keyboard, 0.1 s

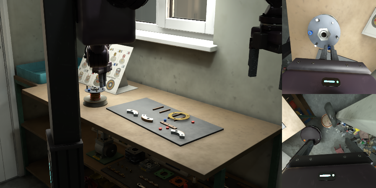R 315 239 857, 0 100 0, 33 0 -94, 110. L -205 555 1850, 0 100 0, 58 0 82, 10. Base. Camera 1466, 0 31 95, 100 0 0

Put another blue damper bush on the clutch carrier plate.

L> f5 x10
